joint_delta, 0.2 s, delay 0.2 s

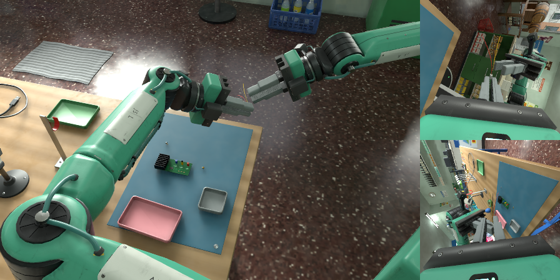R joints 88 57 -90 123 -105 24 -76, 568 -79 185, 45 79 -42, -21 -37 -91, 16. L joints 94 28 -101 87 -19 62 4, 552 -39 173, -46 -78 -42, -20 -37 91, 5. Torso joints 593. Camera 167 387 722, 51 -42 -76, -64 -77 0

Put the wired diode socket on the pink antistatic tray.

L501498500502498496500495
